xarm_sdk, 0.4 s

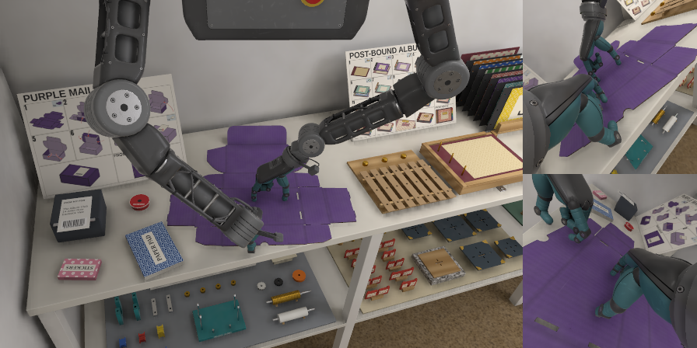R 44 -21 17, 0 1 -100, -1 100 1, 50, tips 16 2 124, 15 90 126, 6 44 74, -10 40 66. L -103 32 14, 10 -2 -99, -98 14 -10, 27, tips 17 -18 106, 16 -77 107, 6 -44 74, -10 -41 66. Base. Camera -860 83 908, 75 -6 -66, -6 -100 3
right.set_servo_cartesian([43.8, -20.7, 16.7, 179.6, 0.0, -179.5])
right.set_gripper_position(442)
right.move_thumb(15.7, 2.1, 124.5)
right.move_index(14.6, 90.2, 125.9)
right.move_middle(6.2, 43.8, 74.1)
right.move_ring(-10.0, 40.1, 66.2)
left.set_servo_cartesian([-103.2, 31.7, 13.8, -174.0, -0.4, -98.3])
left.set_gripper_position(241)
left.move_thumb(16.7, -17.9, 106.2)
left.move_index(16.2, -76.5, 107.3)
left.move_middle(6.1, -43.6, 74.0)
left.move_ring(-10.1, -40.5, 66.3)
base.move(0.0, 0.0, 0.0)

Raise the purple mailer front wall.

right.set_servo_cartesian([44.3, -22.9, 4.6, 179.8, 0.1, -179.9])
right.set_gripper_position(314)
right.move_thumb(15.5, 11.7, 125.0)
right.move_index(15.8, 83.0, 126.5)
right.move_middle(6.2, 43.9, 68.8)
right.move_ring(-10.0, 40.2, 61.0)
left.set_servo_cartesian([-102.3, 33.6, -6.0, -174.2, -0.2, -98.4])
left.set_gripper_position(238)
left.move_thumb(16.6, -17.8, 106.2)
left.move_middle(6.1, -43.7, 74.1)
left.move_ring(-10.0, -40.5, 66.4)
base.move(0.0, -0.1, 0.0)
